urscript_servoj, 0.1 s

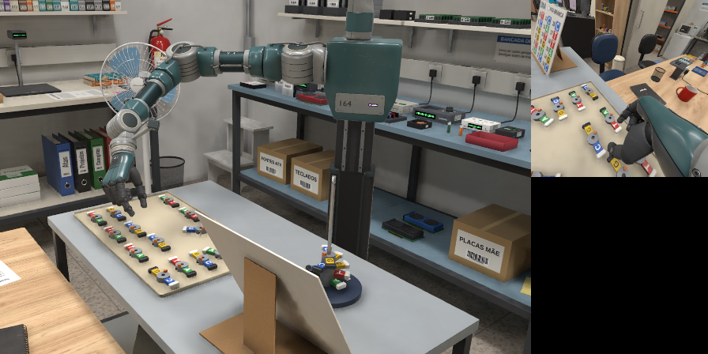R joints 72 90 -97 84 133 -32 -20, 480 -483 948, 5 42 -91, 99 -11 0, 24, tips 15 20 124, 15 74 126, 6 44 74, -10 40 66, -22 39 59. Torso joints 762. Base. Camera 1581 106 1457, -92 -22 -33, -24 97 2
servoj([1.2609, 1.5712, -1.6935, 1.4578, 2.3137, -0.5630, -0.3546])
rq_move(191)
set_thumb([0.015, 0.020, 0.124])
set_index([0.015, 0.074, 0.126])
set_middle([0.006, 0.044, 0.074])
set_ring([-0.010, 0.040, 0.066])
set_little([-0.022, 0.039, 0.059])
set_torso([0.762])
set_base([0.000, 0.000, 0.0000])

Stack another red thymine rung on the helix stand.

servoj([1.2131, 1.5114, -1.6895, 1.1940, 2.5783, -0.7281, -0.6985])
set_index([0.015, 0.074, 0.125])
set_little([-0.021, 0.039, 0.059])
set_base([0.000, 0.000, 0.0003])
